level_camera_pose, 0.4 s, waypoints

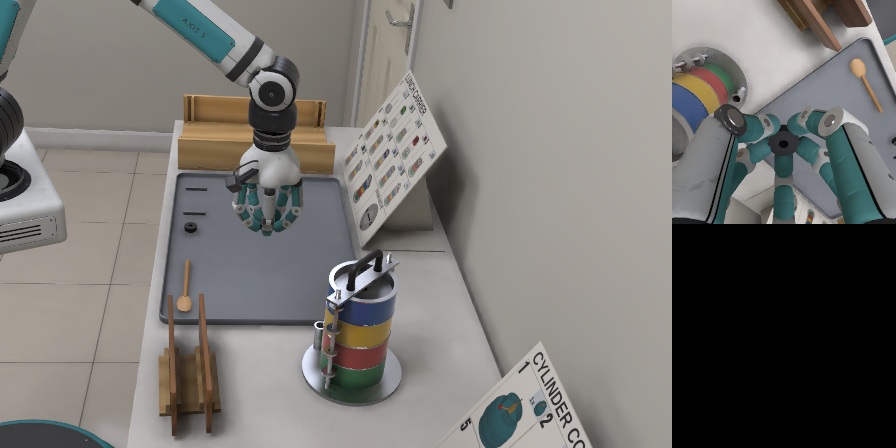R -47 736 1159, 0 100 1, -8 -1 100, 22, tips 0 -19 146, 18 -6 146, 10 15 145, -11 15 146, -18 -6 145. Base. Camera 997, 5 53 85, 100 -9 0
R488684540500600501492499600022t500500500i500500500m500500500r500500500l500500500 B500500500

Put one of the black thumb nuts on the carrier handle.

R514681513500600500451500587007t500508496i487505493m493490494r508488492l512503493
